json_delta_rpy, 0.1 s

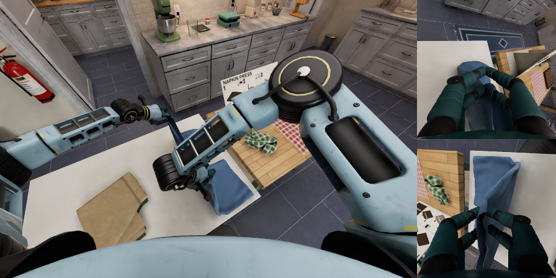R 317 15 252, 28 -35 -89, -57 69 -45, 0, tips 18 -12 128, 19 5 127, -19 7 128, -19 -8 128. L 616 207 270, 60 -37 -71, 17 -81 56, 0, tips 19 3 131, 19 -6 132, -19 -9 130, -19 4 131. Base. Head 0 54. Camera 127 2 761, 58 0 -81, 0 -100 0

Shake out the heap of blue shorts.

{"right": {"position": {"x": -3.7, "y": 6.7, "z": -8.1}, "rotation": {"roll": -0.2, "pitch": -0.2, "yaw": 0.4}}, "left": {"position": {"x": -3.7, "y": 6.7, "z": -8.8}, "rotation": {"roll": -0.1, "pitch": 0.3, "yaw": 0.0}}}
